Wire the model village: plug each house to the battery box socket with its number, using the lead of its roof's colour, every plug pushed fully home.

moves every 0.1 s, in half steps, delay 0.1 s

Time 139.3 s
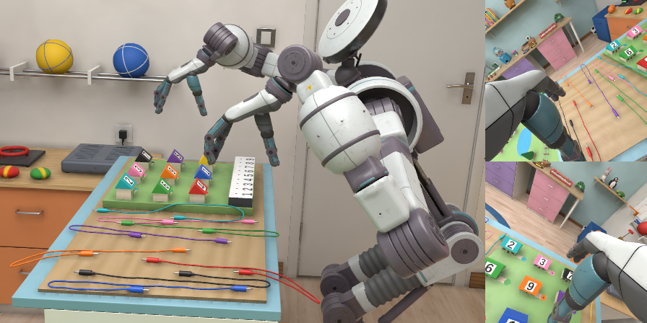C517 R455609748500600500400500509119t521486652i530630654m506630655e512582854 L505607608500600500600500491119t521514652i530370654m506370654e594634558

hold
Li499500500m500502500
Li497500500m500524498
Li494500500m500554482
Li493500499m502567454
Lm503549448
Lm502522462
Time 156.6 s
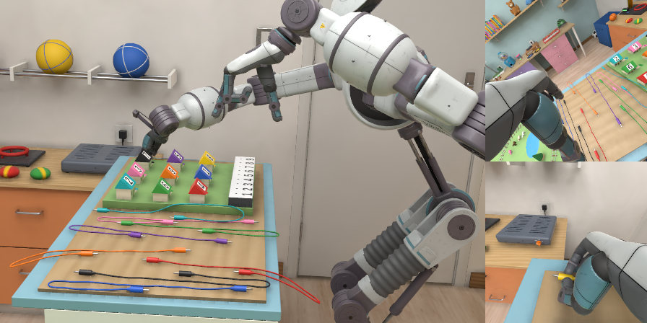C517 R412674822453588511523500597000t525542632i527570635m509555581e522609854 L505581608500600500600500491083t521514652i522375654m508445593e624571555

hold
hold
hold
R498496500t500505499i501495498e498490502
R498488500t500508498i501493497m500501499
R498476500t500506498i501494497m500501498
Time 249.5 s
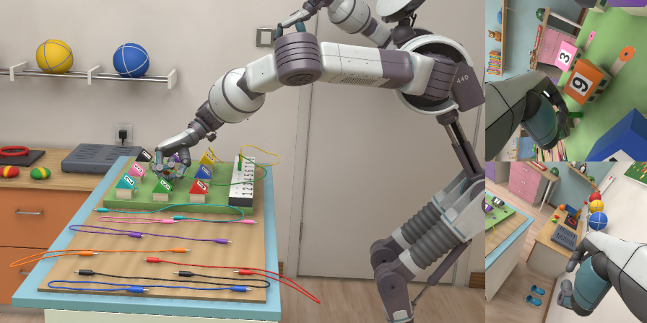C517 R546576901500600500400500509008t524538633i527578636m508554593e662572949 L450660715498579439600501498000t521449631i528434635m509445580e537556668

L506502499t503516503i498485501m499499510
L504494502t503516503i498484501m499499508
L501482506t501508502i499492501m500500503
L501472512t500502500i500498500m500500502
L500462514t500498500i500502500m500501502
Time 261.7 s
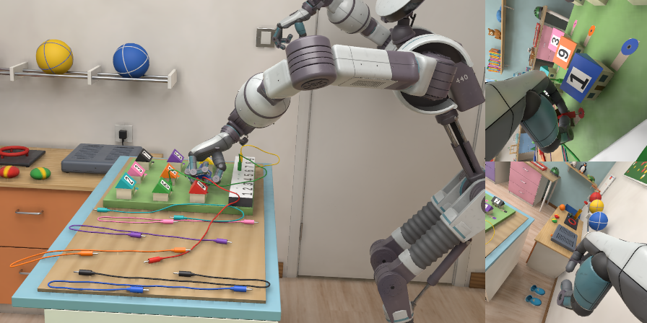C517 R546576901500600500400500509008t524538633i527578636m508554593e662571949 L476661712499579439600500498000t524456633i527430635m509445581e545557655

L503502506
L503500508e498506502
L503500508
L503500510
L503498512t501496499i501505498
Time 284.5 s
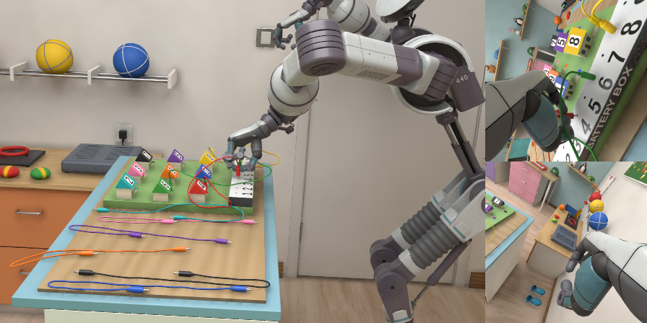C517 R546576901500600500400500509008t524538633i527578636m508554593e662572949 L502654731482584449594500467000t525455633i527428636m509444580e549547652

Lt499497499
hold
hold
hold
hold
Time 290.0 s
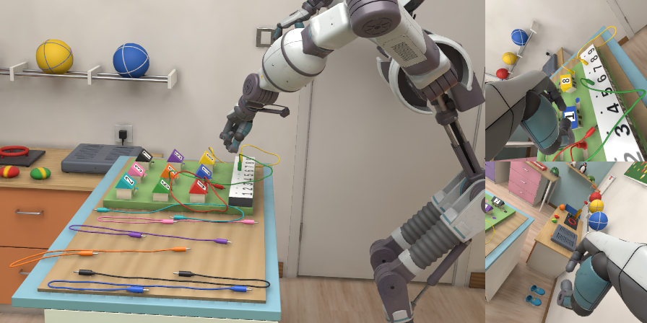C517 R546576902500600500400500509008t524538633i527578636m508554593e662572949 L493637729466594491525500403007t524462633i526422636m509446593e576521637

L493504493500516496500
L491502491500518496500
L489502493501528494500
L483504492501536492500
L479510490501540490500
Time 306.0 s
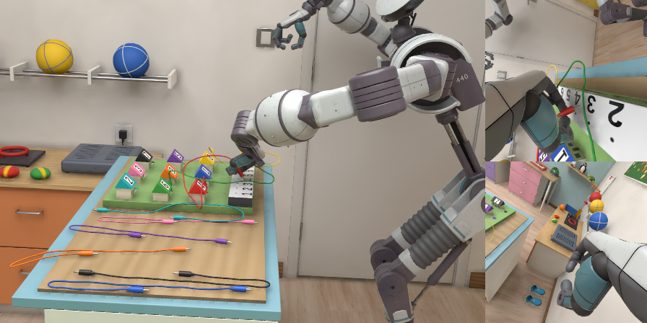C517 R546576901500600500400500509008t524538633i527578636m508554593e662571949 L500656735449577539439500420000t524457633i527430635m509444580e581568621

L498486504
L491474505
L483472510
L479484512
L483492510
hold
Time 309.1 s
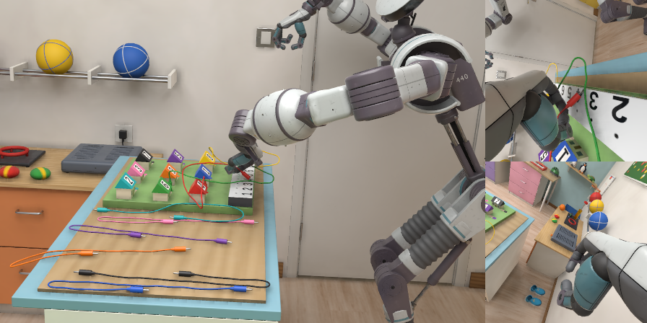C517 R546576901500600500400500509008t524538633i527578636m508554593e662571949 L499656735449576539439500420000t524451631i528435633m509444580e580568621

L509498495
L504500498t500499500m500500501
Li500501500
hold
L500500500m500500501
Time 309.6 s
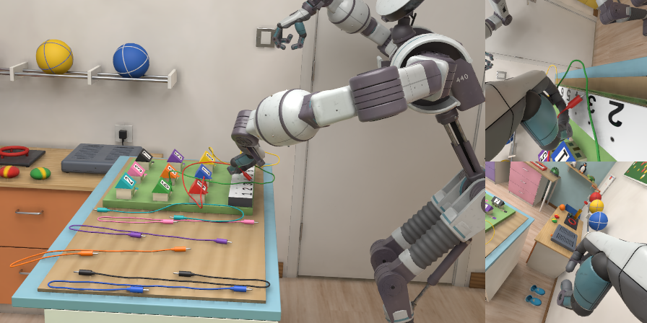C517 R546576901500600500400500509008t524538633i527578636m508554593e662571949 L500656734449576539439500420000t524451632i528435634m509444580e581568621

hold
L500498500
L498488502
L493482505
L482488514
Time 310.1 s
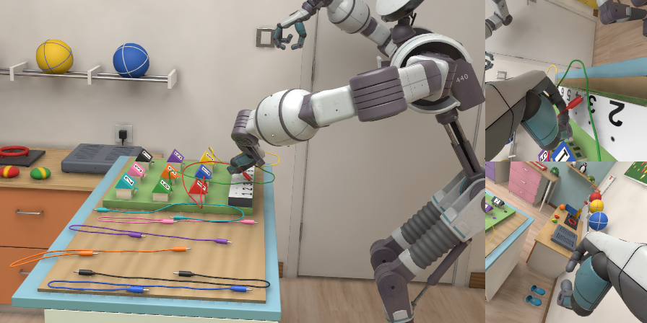C517 R546576901500600500400500509008t524538633i527578636m508554593e662571949 L500655735449576539439500420000t524451632i528435634m509444580e581568621

L471502523
L469510523
L474510517
L487504509500500500500
hold
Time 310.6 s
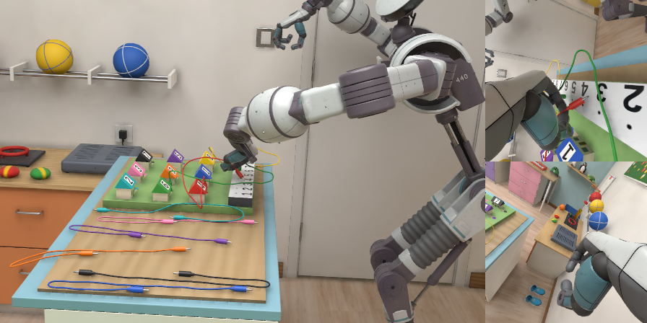C517 R545576901500600500400500509008t524538633i527578636m508554593e662571949 L494655739449577539439500421000t524451632i528435634m509444580e574568625

hold
L500500500
hold
hold
hold
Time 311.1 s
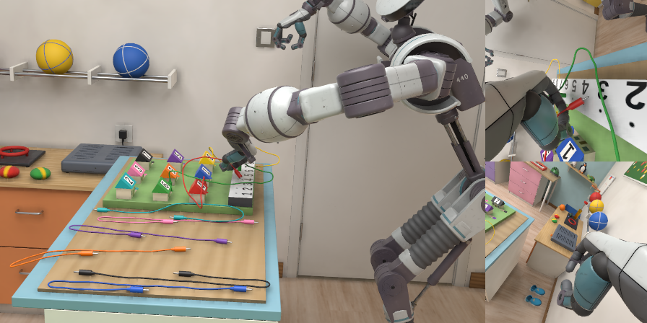C517 R546576901500600500400500509008t524538633i527578636m508554593e662571949 L494655739449577539439500421000t524451632i528435634m509444580e574568625

L494494499
L488488499
L484484500
L486488500
L491496505
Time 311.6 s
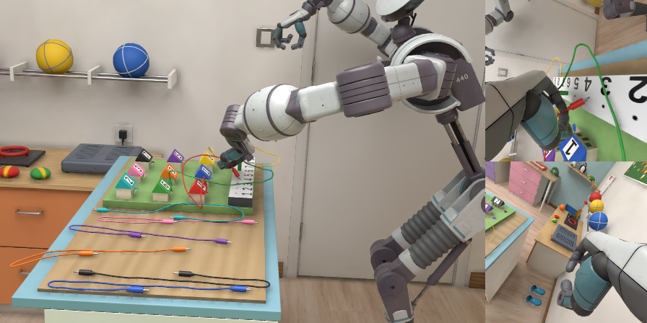C517 R546576901500600500400500509008t524538633i527578636m508554593e662571949 L492653739449577539439500421000t524451632i528435634m509444580e573567626

L497504508
L499508510t500498500
L499508508
L502508504
L504508500i500502499
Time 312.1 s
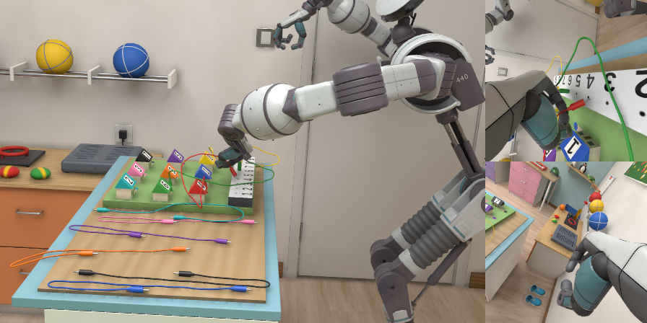C517 R546576901500600500400500509008t524538633i527578636m508554593e662571949 L491654741449577539439500421000t524451632i528435634m509444580e572567627

L504506496
L502502496
L502498496
L504496496
L509494495
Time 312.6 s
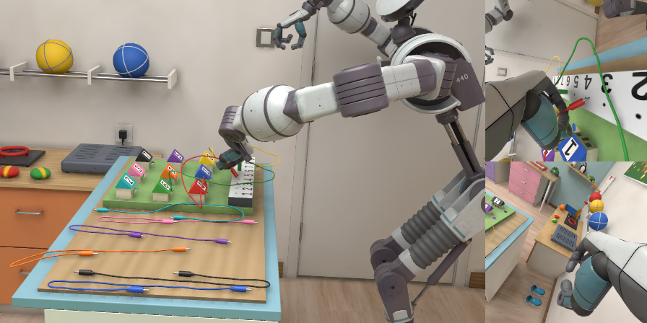C517 R546576901500600500400500509008t524538633i527578636m508554593e662571949 L491655740449577539439500421000t524451632i528435634m509444580e573568626

L511494495
L511492495
L509492493
L509494493
L511496493
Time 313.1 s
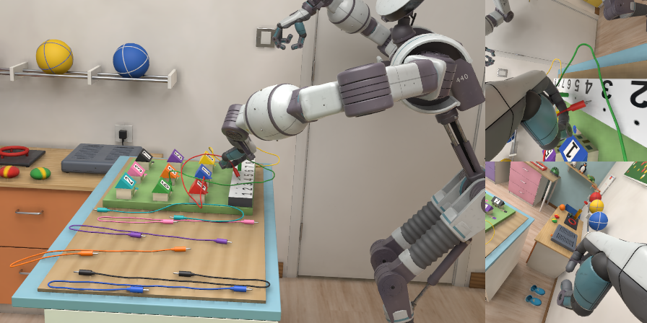C517 R546576901500600500400500509008t524538633i527578636m508554593e662571949 L494653739449577539439500420000t524451632i528435634m509444580e576567624

L511496493
L511496493
L511496493
L513496493
L511498493
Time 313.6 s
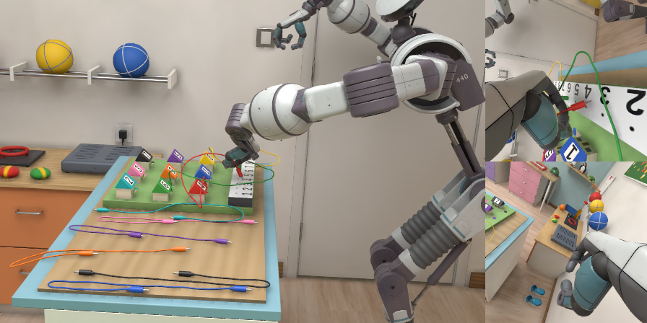C517 R546576901500600500400500509008t524538633i527578636m508554593e662571949 L497652737449577539439500421000t524451632i528435634m509444580e579567623

L511500493
L511500493
L511500493
L509500495
hold
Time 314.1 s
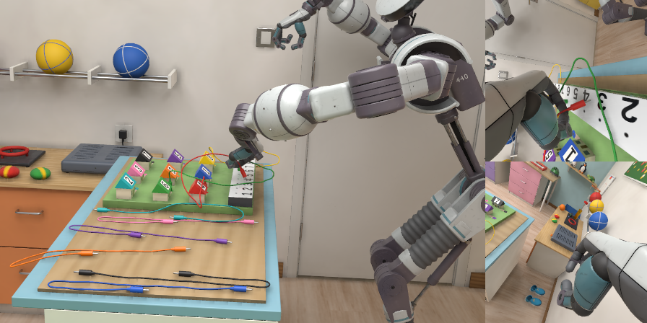C517 R546576901500600500400500509008t524538633i527578636m508554593e662571949 L499652735449577539439500421000t524451632i528435634m509444580e581567621

hold
hold
L498488502
L496478502
L485476508
L474482513
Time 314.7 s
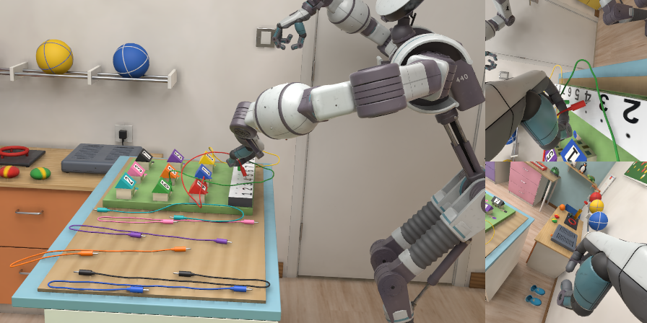C517 R546576901500600500400500509008t524538633i527578636m508554593e662571949 L499649736449577539439500421000t524451633i528435634m509444580e581566621

L470488515
L475492511
L485496506
hold
hold
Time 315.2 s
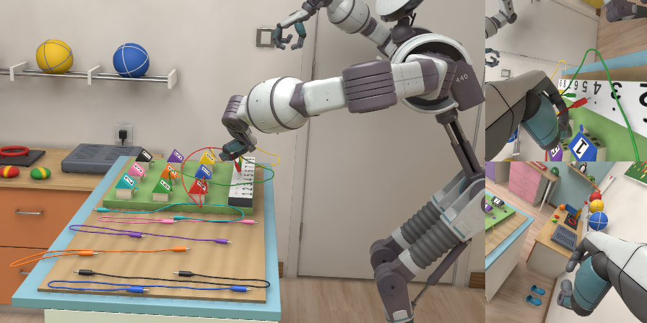C517 R546576901500600500400500509008t524538633i527578636m508554593e662571949 L493647738449577539439500421000t524451633i528435634m509444580e577565624

hold
L500500500
hold
L504498500498494498500
L512494499497482494500
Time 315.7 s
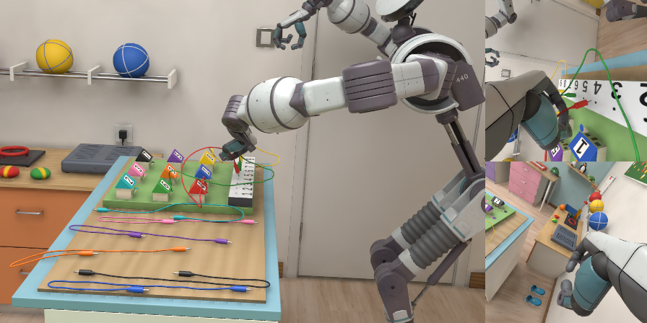C517 R546576901500600500400500509008t524538633i527578636m508554593e662571949 L494647738449577539439500420000t524451633i528435634m509444580e577564624

L522492501495474491500
L526494501493470487500
L528496501494468485500t501497499i501503499
L524500501494468485500t501496498i501504498m500500499e501446508
L520504500494470483500t501495498e492446515
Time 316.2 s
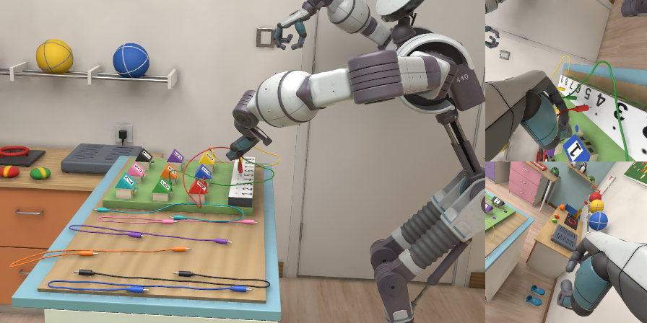C517 R546576901500600500400500509008t524538633i527578636m508554593e662571949 L499646738449583522460500408000t524451633i528435635m509444580e580555623

L510508501494474483500i501505498
L498510502494476483500t501494497i501506497m500500499
L488516501494476483500
L480514500496478481500
L478516501498480482500i500505498
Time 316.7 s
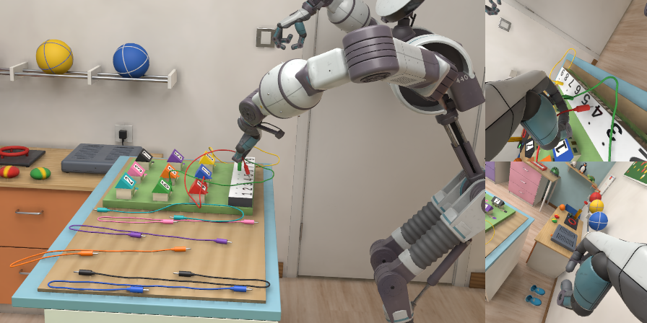C517 R546576901500600500400500509008t524538633i527578636m508554593e662572949 L500649737458591507482500402000t524451633i529436634m509444579e573544630

L478518499498480480500t501497499i500503499
L480518500498482480500
L482520498498484480500m500500501
L486520498498486480500
L486520498500490482500
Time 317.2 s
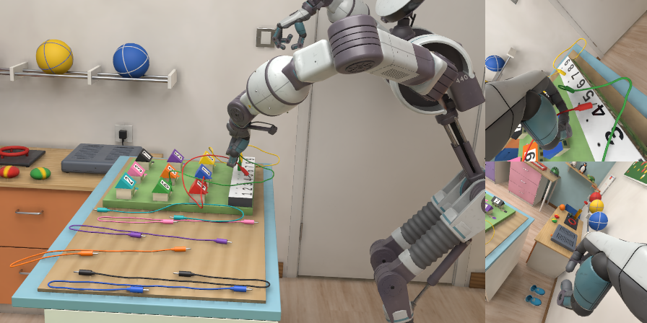C517 R546576901500600500400500509008t524538633i527578636m508554593e662572949 L496654736475597500498500400000t524451633i528436635m509445579e566542636

L488520501500492484500t501495498i501504498
L490524501500496484500i501505497m500500499
L492520501500498484500t501494497
L494516499501498488500t501496498i500503498
Lt501497499
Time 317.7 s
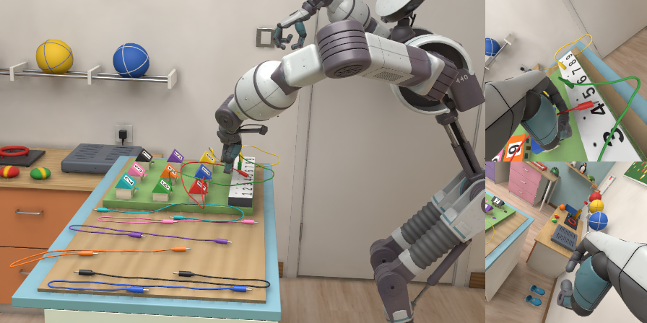C517 R546576901500600500400500509008t524538633i527578636m508554593e662572949 L494659736489599499503500400000t523451633i528436635m509444579e561547639

Lm500500501
hold
Lt501496498
Lt501495498i501504498
Lt501494497i501505497
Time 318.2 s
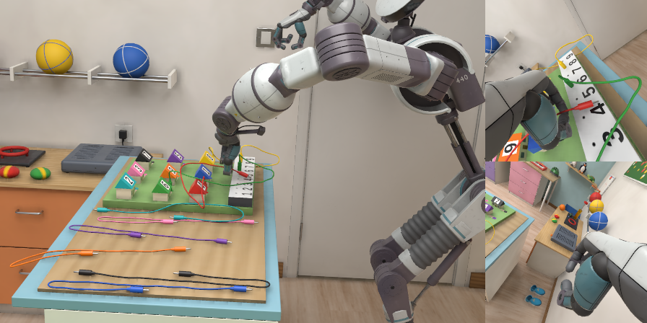C517 R546576901500600500400500509008t524538633i527578636m508554593e662572949 L494659736490600500504500400000t523451633i528436635m509445580e561547639

Lm500500499
Lt501499498i500500498m500501502
Lt501506500i499492500m500501508
Lt501511501i498487501m500502510
Li498488501m500500508
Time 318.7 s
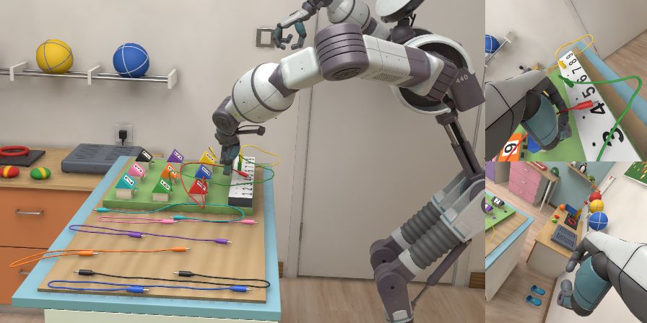C517 R546576901500600500400500509008t524538633i527578636m508554593e662572949 L494659736490600500504500400000t524453632i528432634m509446584e561547639

Lm500500506
hold
hold
hold
hold
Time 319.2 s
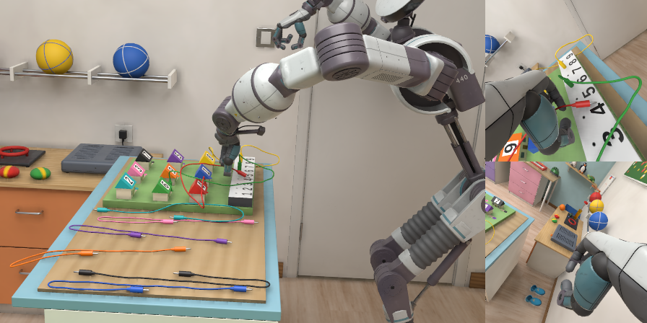C517 R546576901500600500400500509008t524538633i527578636m508554593e662572949 L494659736490600500504500400007t524462634i526422635m509446592e561547639

L500498500
L500486500
L502472500500500496500
L506466501500498482500
L512470501502494468500
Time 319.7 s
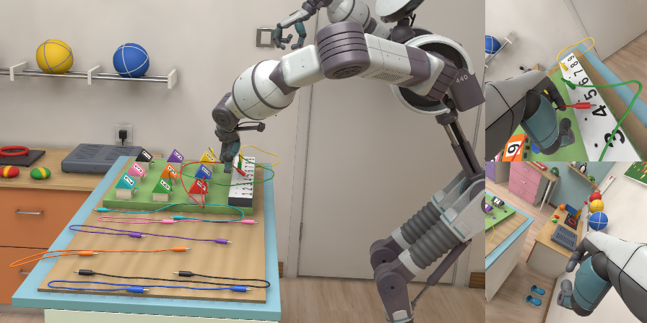C517 R546576901500600500400500509008t524538633i527578636m508554593e662572949 L494655736495600500504500400007t524462634i526422635m509446592e562546639

L520482504502492462500
L526492505502492462500e484504514
L530498505502494468500e486502513
L530498503503496476500e496502504
L520498502
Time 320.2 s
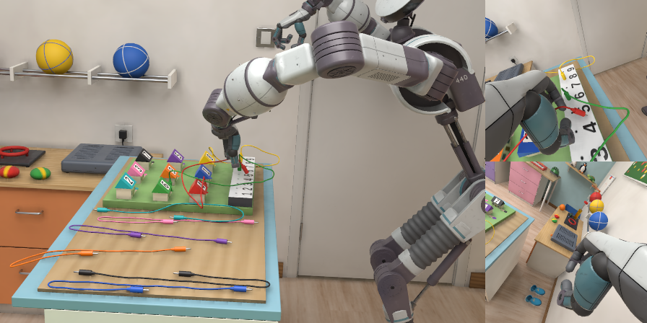C517 R546576901500600500400500509008t524538633i527578636m508554593e662571949 L502652737523597502510500400007t524462634i526422635m509446592e559546641

hold
hold
hold
hold
hold
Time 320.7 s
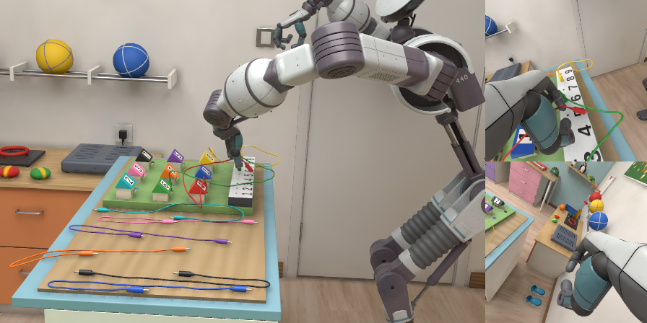C517 R546576901500600500400500509008t524538633i527578636m508554593e662572949 L503652738524597503510500401007t524462634i526422635m509446592e559547641

L494502499500502504500t500501499i500499500
L486504500499502510500t500502499i500498500
L478510501498504518500t500502500
L478514501497504522500
L478518501497506522500
